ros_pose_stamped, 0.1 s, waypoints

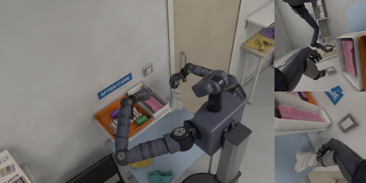R 539 -186 364, 0 0 -100, 82 57 0, 0, tips 16 40 123, 21 56 126, 4 54 124, -13 50 122, -27 53 109. L 507 131 557, 71 -50 -50, 57 82 0, 38, tips 14 -21 124, 21 -74 125, 4 -74 126, -12 -74 122, -27 -75 109. Base. Camera -460 776 1763, 60 -37 -71, -63 -77 -13
right_pose: {position: {x: 0.5388, y: -0.1856, z: 0.3638}, orientation: {x: 0.462, y: 0.887, z: 0.000, w: 0.001}}
right_gripper: {position: 0.0000}
right_thumb: {thumb_x: 0.0161, thumb_y: 0.0404, thumb_z: 0.1232}
right_index: {index_x: 0.0209, index_y: 0.0560, index_z: 0.1256}
right_middle: {middle_x: 0.0037, middle_y: 0.0538, middle_z: 0.1243}
right_ring: {ring_x: -0.0127, ring_y: 0.0502, ring_z: 0.1219}
right_little: {little_x: -0.0270, little_y: 0.0526, little_z: 0.1095}
left_pose: {position: {x: 0.5067, y: 0.1310, z: 0.5570}, orientation: {x: 0.261, y: 0.825, z: -0.151, w: 0.478}}
left_gripper: {position: 0.0384}
left_thumb: {thumb_x: 0.0144, thumb_y: -0.0205, thumb_z: 0.1243}
left_index: {index_x: 0.0211, index_y: -0.0740, index_z: 0.1254}
left_middle: {middle_x: 0.0041, middle_y: -0.0740, middle_z: 0.1256}
left_ring: {ring_x: -0.0125, ring_y: -0.0738, ring_z: 0.1215}
left_little: {little_x: -0.0270, little_y: -0.0755, little_z: 0.1093}
base: {forward: 0.0000, left: 0.0000, turn_left: 0.000}

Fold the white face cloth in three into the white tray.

right_pose: {position: {x: 0.5382, y: -0.1857, z: 0.3642}, orientation: {x: 0.466, y: 0.885, z: 0.000, w: 0.002}}
right_gripper: {position: 0.0004}
right_thumb: {thumb_x: 0.0161, thumb_y: 0.0487, thumb_z: 0.1201}
right_index: {index_x: 0.0201, index_y: 0.0499, index_z: 0.1231}
right_middle: {middle_x: 0.0038, middle_y: 0.0525, middle_z: 0.1237}
right_ring: {ring_x: -0.0127, ring_y: 0.0511, ring_z: 0.1219}
right_little: {little_x: -0.0270, little_y: 0.0535, little_z: 0.1095}
left_pose: {position: {x: 0.5069, y: 0.1308, z: 0.5570}, orientation: {x: 0.261, y: 0.827, z: -0.150, w: 0.475}}
left_gripper: {position: 0.0377}
left_thumb: {thumb_x: 0.0146, thumb_y: -0.0207, thumb_z: 0.1244}
left_index: {index_x: 0.0210, index_y: -0.0736, index_z: 0.1253}
left_middle: {middle_x: 0.0041, middle_y: -0.0731, middle_z: 0.1256}
left_ring: {ring_x: -0.0125, ring_y: -0.0739, ring_z: 0.1215}
left_little: {little_x: -0.0271, little_y: -0.0752, little_z: 0.1093}
base: {forward: -0.0007, left: 0.0000, turn_left: 0.000}
